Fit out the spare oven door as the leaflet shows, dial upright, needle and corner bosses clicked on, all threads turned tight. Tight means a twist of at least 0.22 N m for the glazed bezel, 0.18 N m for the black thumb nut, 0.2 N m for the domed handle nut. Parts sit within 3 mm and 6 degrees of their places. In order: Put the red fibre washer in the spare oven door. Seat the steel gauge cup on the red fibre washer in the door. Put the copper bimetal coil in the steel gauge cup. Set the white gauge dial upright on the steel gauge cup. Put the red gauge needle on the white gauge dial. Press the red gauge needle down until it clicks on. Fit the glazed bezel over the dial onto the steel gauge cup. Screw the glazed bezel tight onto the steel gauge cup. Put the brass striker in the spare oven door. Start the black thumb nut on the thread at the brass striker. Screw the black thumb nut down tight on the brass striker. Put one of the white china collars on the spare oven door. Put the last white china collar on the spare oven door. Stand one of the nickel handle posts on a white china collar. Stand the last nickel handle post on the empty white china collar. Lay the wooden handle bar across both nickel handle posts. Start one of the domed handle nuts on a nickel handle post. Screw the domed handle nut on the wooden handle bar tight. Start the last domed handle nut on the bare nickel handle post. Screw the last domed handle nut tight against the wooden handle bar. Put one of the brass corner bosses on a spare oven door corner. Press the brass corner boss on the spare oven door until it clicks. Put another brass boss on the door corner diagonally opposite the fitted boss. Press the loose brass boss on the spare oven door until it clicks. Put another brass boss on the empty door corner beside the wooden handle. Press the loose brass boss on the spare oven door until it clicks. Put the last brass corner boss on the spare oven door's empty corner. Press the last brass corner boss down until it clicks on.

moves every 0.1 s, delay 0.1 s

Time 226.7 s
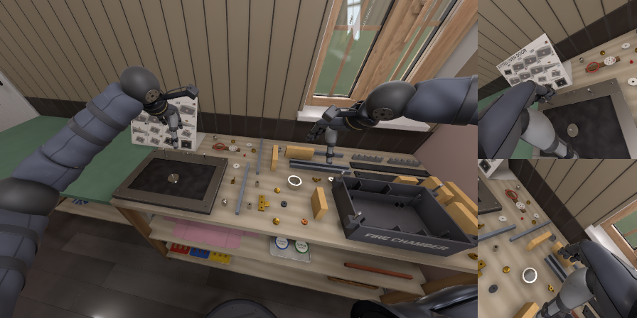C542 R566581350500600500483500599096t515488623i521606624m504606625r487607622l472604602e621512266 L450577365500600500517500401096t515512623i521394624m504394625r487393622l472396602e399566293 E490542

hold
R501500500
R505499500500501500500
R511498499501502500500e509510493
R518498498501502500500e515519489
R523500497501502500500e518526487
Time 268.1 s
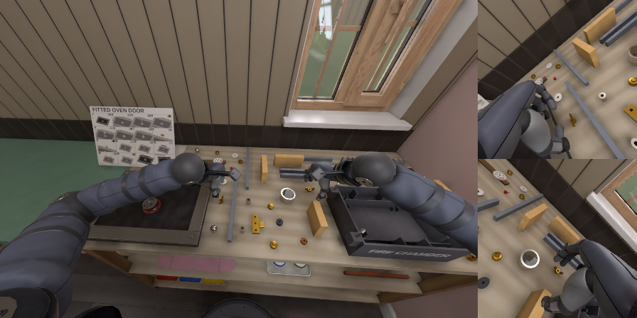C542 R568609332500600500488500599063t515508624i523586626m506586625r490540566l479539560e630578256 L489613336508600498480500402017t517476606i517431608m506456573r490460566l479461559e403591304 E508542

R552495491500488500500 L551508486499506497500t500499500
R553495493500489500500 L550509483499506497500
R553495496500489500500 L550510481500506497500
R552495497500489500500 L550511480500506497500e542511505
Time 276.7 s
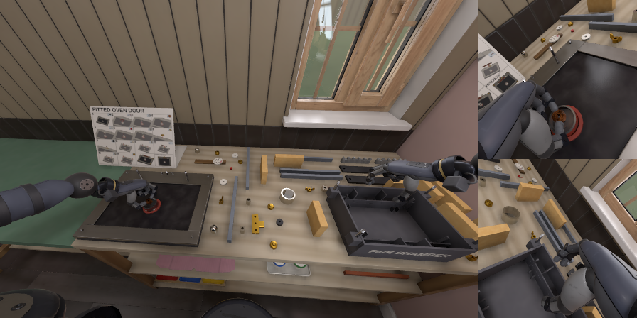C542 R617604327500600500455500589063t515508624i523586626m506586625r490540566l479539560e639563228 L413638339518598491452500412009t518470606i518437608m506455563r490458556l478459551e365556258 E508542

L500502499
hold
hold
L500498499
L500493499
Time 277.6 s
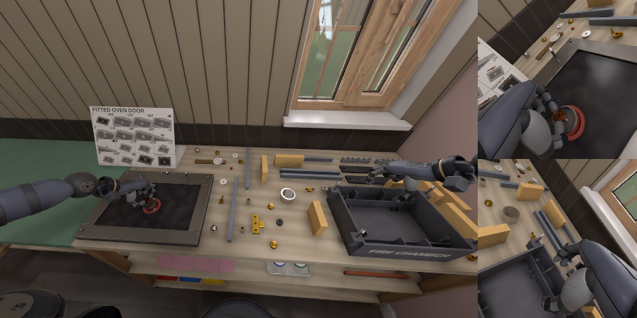C542 R617604327500600500455500589063t515508624i523586626m506586625r490540566l479539560e639563228 L413636339509599495452500412009t518470606i518437608m506455563r490458556l478459551e364555257 E508542

L500500500501500501500
hold
hold
hold
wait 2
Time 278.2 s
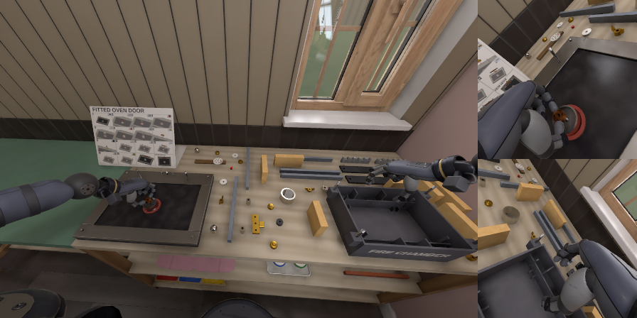C542 R617604327500600500455500589063t515508624i523586626m506586625r490540566l479539560e639563228 L413636339507600497453500412009t518470606i518437608m506455563r490458556l478459551e364554256 E508542

L500502500
L500504499
L500506499
L500506500
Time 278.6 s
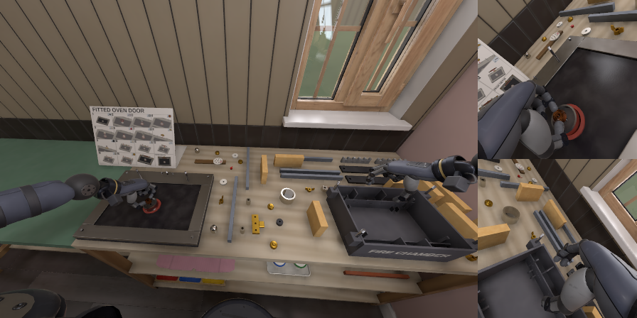C542 R617604327500600500455500589063t515508624i523586626m506586625r490540566l479539560e639563228 L413637339507600496453500412009t518470606i518437608m506455563r490458556l478459551e364554256 E508542

L500506500
hold
hold
hold
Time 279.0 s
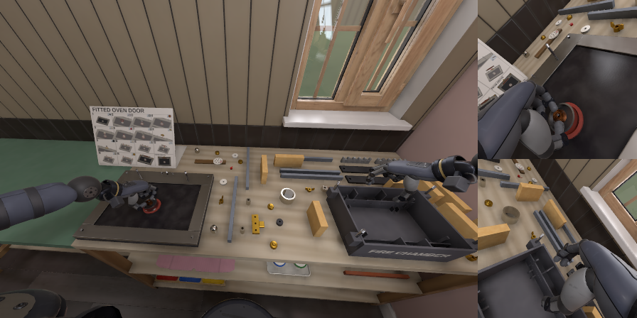C542 R617604327500600500455500589063t515508624i523586626m506586625r490540566l479539560e639563228 L413639339507600496453500412009t518470606i518437608m506455563r490458556l478459551e364555257 E508542

Lt500499499i501503498
Lt500499500i500501500
Lt500501500i500499500
Lt500503500i500497500
L500500500t500505501i500496500
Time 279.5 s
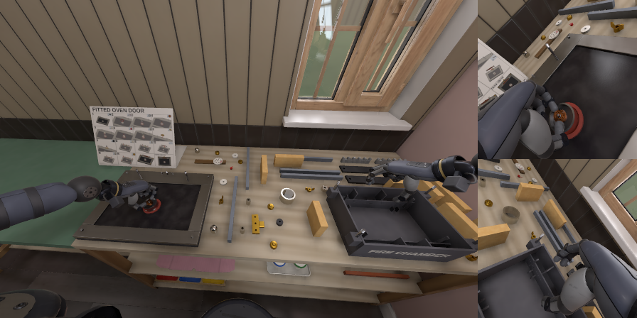C542 R617604327500600500455500589063t515508624i523586626m506586625r490540566l479539560e639563228 L413639339507600497453500412010t518470606i518436608m506455563r490458556l478459551e364555257 E508542

Lt499506501i499493500m500501502r500501502l500501502
Lt499504500m500501506
Lm500501508r500501506l500502505
Lm500501507r500501504l501501503
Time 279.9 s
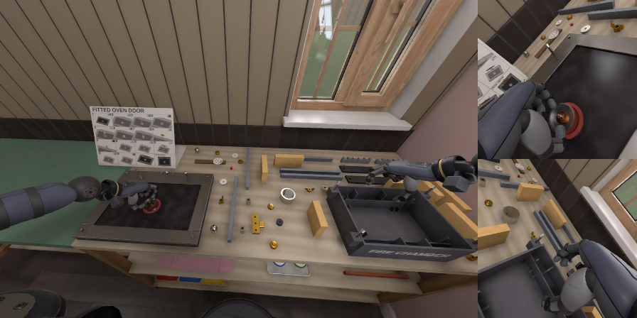C542 R617604327500600500455500589063t515508624i523586626m506586625r490540566l479539560e639563228 L413639339507600497453500412019t517477607i517429608m506457567r490459558l478460553e364555257 E508542

Lm500500505
L500496500r500500502l501500502
L500489500m500499502r500499503
L500483500r500500502
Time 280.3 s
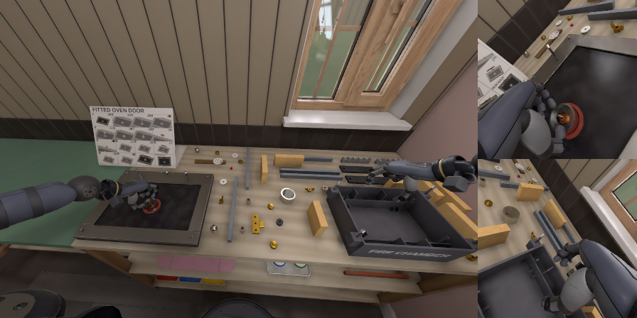C542 R617604327500600500455500589063t515508624i523586626m506586625r490540566l479539560e639563228 L413638339507600496453500412019t517477607i517429608m506457573r490459563l479461557e364555257 E508542

L500483500r500500502l500500502
L500487500
hold
L500498500
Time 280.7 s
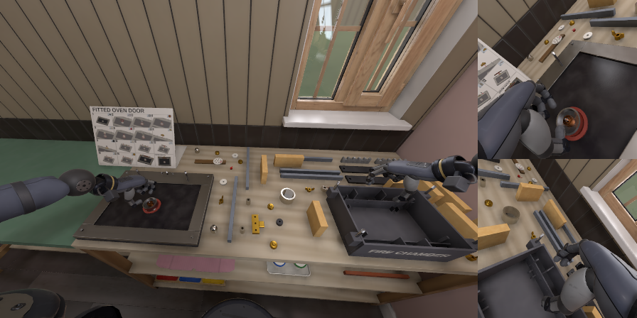C542 R617604327500600500455500589063t515508624i523586626m506586625r490540566l479539560e639563228 L413632339507600497453500412019t517477607i517429608m506456574r490459565l478461559e364552255 E508542

hold
Lr500501501
Lt500500501i500500501m500500501
Lt501504507i500493509m499500510
Lt502516516i501480516m499493530
Lt501528516i502474514m499465546
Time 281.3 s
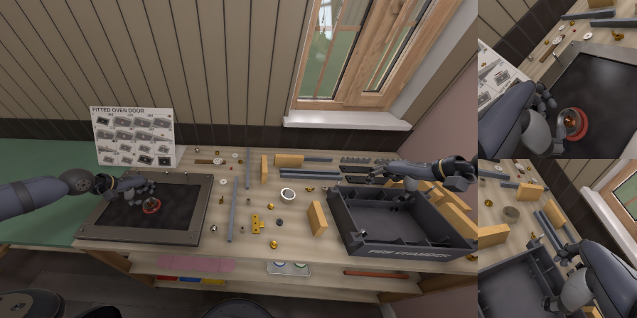C542 R617604327500600500455500589063t515508624i523586626m506586625r490540566l479539560e639563228 L413632339507600497453500412024t517479611i517424615m506457581r490460566l478461559e364552255 E508542

Lt498529508i506478506m501445538
Lt497518501i505487501m501452519
Lt497509498i504493499m501469503
hold
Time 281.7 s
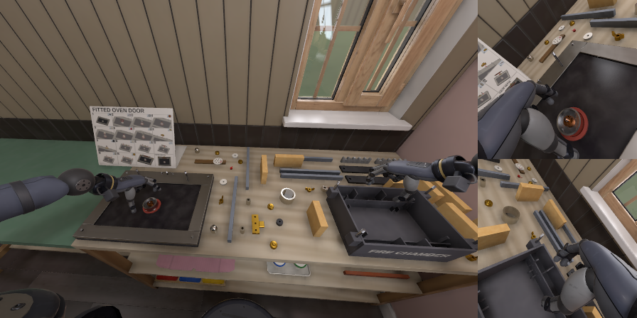C542 R617604327500600500455500589063t515508624i523586626m506586625r490540566l479539560e639563228 L413632339507600497453500412096t516510624i522396625m506403626r490460566l478461559e364552255 E508542

Lm500493500
Lm500498500
hold
hold
L500490502t500487502i500507501m500507500
